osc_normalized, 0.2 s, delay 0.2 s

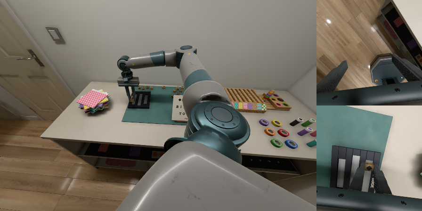R 589 -430 66, -4 6 -100, 83 56 0, 23. L 579 219 262, 0 0 -100, 0 -100 0, 128. Base. Head -55 46. Camera 102 -67 591, 40 -57 -72, -82 -57 0

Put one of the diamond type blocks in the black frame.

[-0.002, -0.002, -0.002, 0.004, 0.000, 0.000, 0.71, 0.000, 0.000, 0.000, 0.000, 0.000, 0.000, -1.00, 0.000, 0.000, 0.000, 0.000, 0.000]
